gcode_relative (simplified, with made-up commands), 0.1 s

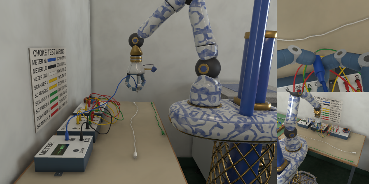R 382 -90 988, -3 0 -100, 70 72 -2, 6, tips 0 -20 131, 6 3 130, -6 3 130. Base. Camera 410 951 1210, -4 -98 -21, -100 3 3

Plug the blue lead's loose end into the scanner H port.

G91 G1 X18.8 Y12.9 Z0.9 A0.8 B-0.5 C1.3 S0.0
M100 (middle) -1.0 0.5 0.5
